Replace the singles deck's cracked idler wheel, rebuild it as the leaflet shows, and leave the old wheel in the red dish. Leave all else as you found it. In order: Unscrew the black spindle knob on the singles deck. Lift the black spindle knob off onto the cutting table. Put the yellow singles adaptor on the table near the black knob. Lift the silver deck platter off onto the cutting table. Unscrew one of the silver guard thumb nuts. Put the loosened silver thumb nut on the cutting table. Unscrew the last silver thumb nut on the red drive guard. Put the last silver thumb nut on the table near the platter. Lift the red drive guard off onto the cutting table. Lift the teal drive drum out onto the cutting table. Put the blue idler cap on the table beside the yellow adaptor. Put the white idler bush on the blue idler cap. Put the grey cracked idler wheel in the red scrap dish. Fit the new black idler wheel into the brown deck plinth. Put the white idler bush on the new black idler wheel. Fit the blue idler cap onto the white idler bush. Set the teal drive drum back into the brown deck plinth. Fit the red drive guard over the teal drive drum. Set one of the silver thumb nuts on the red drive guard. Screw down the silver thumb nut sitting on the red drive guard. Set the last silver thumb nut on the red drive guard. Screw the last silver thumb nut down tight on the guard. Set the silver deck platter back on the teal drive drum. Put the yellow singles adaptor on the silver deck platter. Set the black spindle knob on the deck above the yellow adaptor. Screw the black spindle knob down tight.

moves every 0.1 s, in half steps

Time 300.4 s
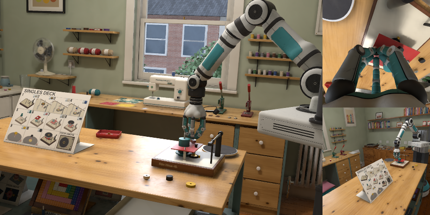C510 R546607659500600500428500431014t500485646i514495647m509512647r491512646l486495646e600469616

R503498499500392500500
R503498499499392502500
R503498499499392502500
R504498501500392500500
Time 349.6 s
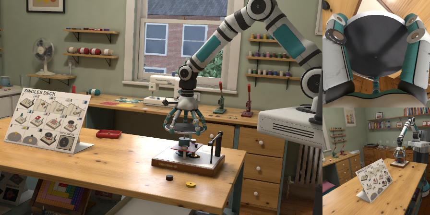C510 R535597647500600500564500577158t500404642i591470643m556576644r444576643l408470643e599464608

hold
hold
hold
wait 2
R503496499
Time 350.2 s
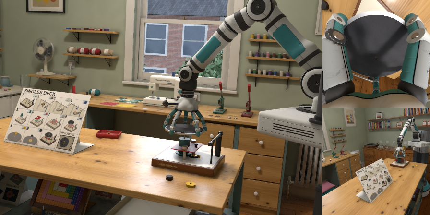C510 R535597647500600500564500577158t500404642i591470643m556576644r444576643l408470643e599465608

R503500499
R503504499t499523507m478471508r521472508
R503506499
R503506499
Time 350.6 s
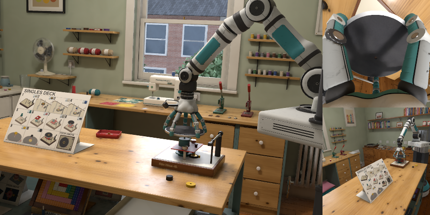C510 R535599647500600500564500577158t500404642i591470643m556576644r444576643l408470643e598466608

R503506499
R503506499
R503504499
R503504499
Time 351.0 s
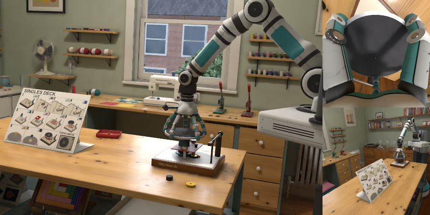C510 R535602647500600500564500577158t500404642i591470643m556576644r444576643l408470643e597467609

R504506501
R504506501
R502508501
R502506501
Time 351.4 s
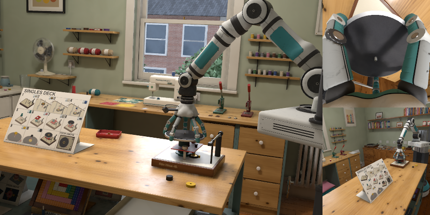C510 R535605647500600500564500577158t500404642i591470643m556576644r444576643l408470643e596468610

R502504501
R502504501
R502506501
R502506501
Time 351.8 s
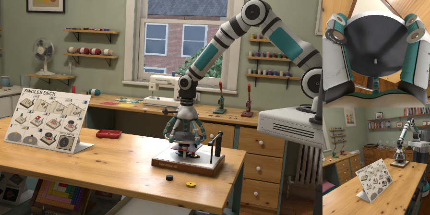C510 R535607647500600500564500577158t500404642i591470643m556576644r443576643l408470643e595470610

R502504501
hold
hold
R502494501
hold
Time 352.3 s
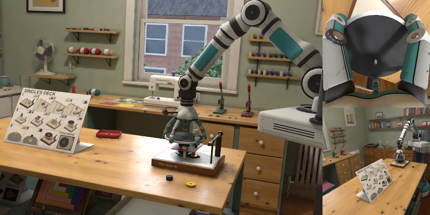C510 R535607647500600500564500577158t500404642i591470643m555576644r443576643l408470643e595470611

hold
hold
R503494499t499524507m480471508r522473508l538511509
hold
hold
hold
R503494499
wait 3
R503498499t499519507i473508508m483477508r517478508l530508509
Rt500507503i490503504m494492504r506492504l511503505
Rt500500499i501500500m500501500r500501500l499500500
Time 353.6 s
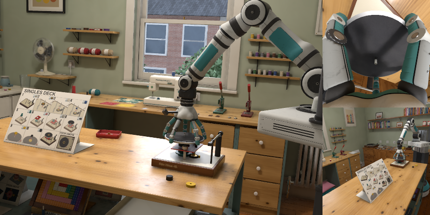C510 R535607647500600500564500577158t500403642i592470643m556577643r443577643l407470643e595470611

Rt500500499
Rt500499500i500500499m500500499r500500499l500500499
Rt500499500i500500499r500500499
Rt500498498i502499498m501501498r499501498l499499498
Rt500494495i507498495m504505496r496505496l494498496
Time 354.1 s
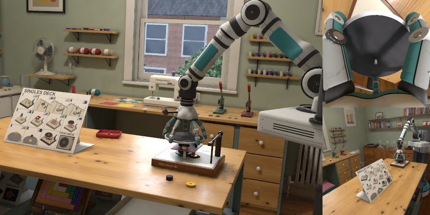C510 R535607647500600500564500577158t500401641i593470641m557578642r442579641l406469641e595470611

Rt500491494i511497493m507510492r494509493l490497492
Rt500490493i513496492m508510492r493511492l489497492
Rt500492494i510497494m506509493l491497494
Ri505498497
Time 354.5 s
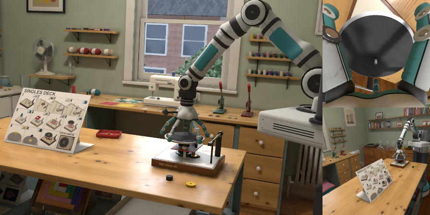C510 R535607647500600500564500577158t500391634i605466634m564588635r436588635l396466634e595470611

Ri501500499
hold
Rl501500500
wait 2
R502476501t500503503i497501502m498497502r502497502l502501501
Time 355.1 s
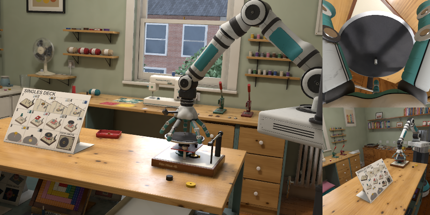C510 R535607647500600500564500577158t500388631i607466632m566591633r434590633l395465633e595470611

R503454499t500506505i493502504m496494504r504494504l505502503
R503440488t500509508i490503507m494492507r506492507l508503506
R504440469t500511508i489503508m494491508r507491508l510503508
R505450438t500511508i489503508m493490508r507491508l511504508
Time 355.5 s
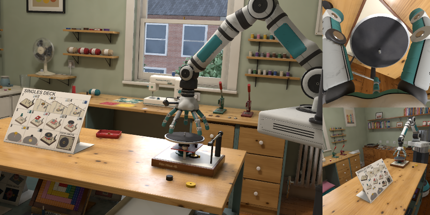C510 R535595643500600500564500577158t500399640i597469639m560582640r441582640l403468639e600463606

R508464412t500511507i489503507m493490507r507490507l511504507
R509476396t500510506i489504506m493490506r507490506l512504506
R509486393t500509504i489504504m493491504r507490504l511504504
R509494393t500508502i489504502m494492502r506492502l510503502
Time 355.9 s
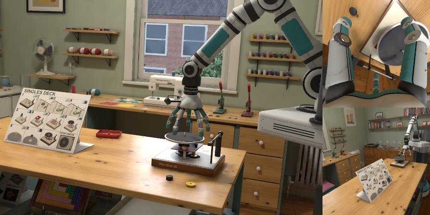C510 R536591623500600501564500577158t500410646i586472646m552572646r448572646l415472646e604457595

R509500393t500506500i490503501m494492501r506492500l509503501
R510506391t500505499i491503500m495492500r506492500l509503500
R510512391t500505500i491503500m494492500r506492500l509503500
R509518393t500506500i490503500m494492500r506492500l510503500
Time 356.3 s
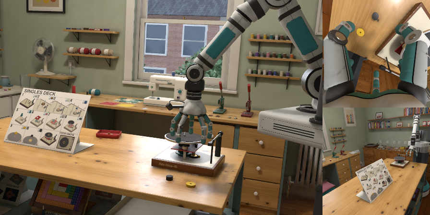C510 R538593597500600501564499577138t500419647i572477647m544561647r456560647l428477647e606454586

R509526400497500501500t500508500i490503500m494491500r506491500l510503500
R508540419t500510500i489503500m494491500r506491500l511503500
R506552444t500510500i489503500m494491500r507491500l511504500
R504572472t500509500i489504500m493491500r507491500l511504500
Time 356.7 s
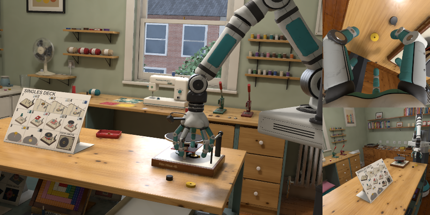C510 R539603581500600500564500577113t500430647i559481647m537550647r464550647l441481647e601457579

R503586492t500509500i489504500m493491500r507491500l511504500
R502580501t500509500i489504500m493491500r507491500l511504500
R502560501t500509500i489504500m493491500r507490500l511504500
R503530499t500509500i489504500m493491500r507490500l512504500
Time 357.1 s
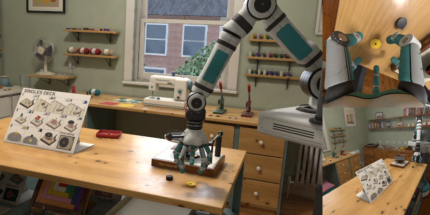C510 R539618581500600500564500577088t500441647i546485647m529540647r472539647l453485647e589466579

Rt500509500i488504500m493490500r507490500l512503500
Rt500510500i488504500m493490500r507490500l512503500
Rt500511500i495501500m497495500r503495500l505501500
Rt500511500i495501500m497495500r503496500l505502500
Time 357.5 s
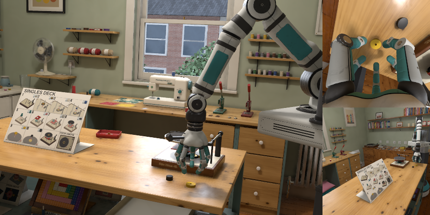C510 R539618581500600500564500577065t500454647i535489647m522531647r478530647l464488647e589466579

Rt500511500i497501500m498497500
Rt500505500i499500500m499499500l501501500
Rt500506498i490503497m494492497r506492497l510503497
Rt500502500i499500500m499499500r500499500l501500500
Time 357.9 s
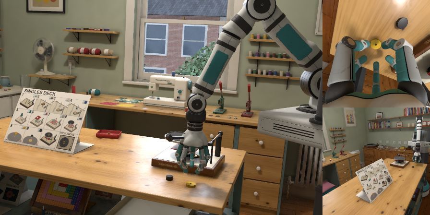C510 R539618581500600500564500577051t500463646i530490646m519526646r482525646l470490646e589466579

Rt500502500i499500500m499499500r500499500l501500500
Rt500507498i493503497m495493497r504494497l508502497
Rt500502500i502500500m501502500r499502500l498499500
Rl497499501
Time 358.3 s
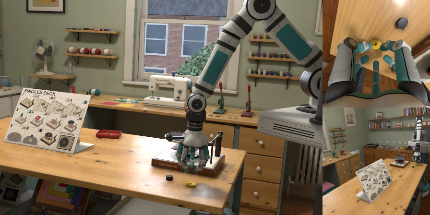C510 R539618581500600500564500577043t500467645i527491645m516522645r483523645l474491645e589466579

Rt500499501
Ri503499501
R503502499
R503522499
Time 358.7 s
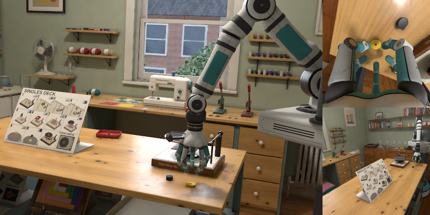C510 R539619581500600500564500577052t500466646i532490646m520527646r480527646l468489647e589467579

R502544497
R502558497
R503560499
R503546499
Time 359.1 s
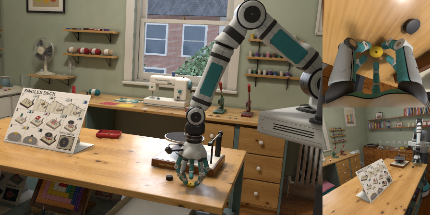C510 R539632581500600500564500577052t500466646i532490646m520528646r480527646l468489647e581474579

R503528499
R503510499
hold
hold
Rt500502500i498500500m499498500r501498500l502501500
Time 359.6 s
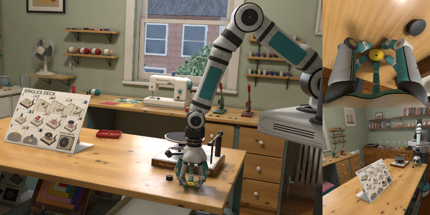C510 R539634581500600500564500577052t500466646i532490646m520528646r480527646l468489646e579477579

Rt500506500i494502500m497495500r503495500l506502500
Rt500509500i491503500m495493500r505493500l509503500
Rm495493500
Rt500503499i495501498m497496498r503496498l505502498
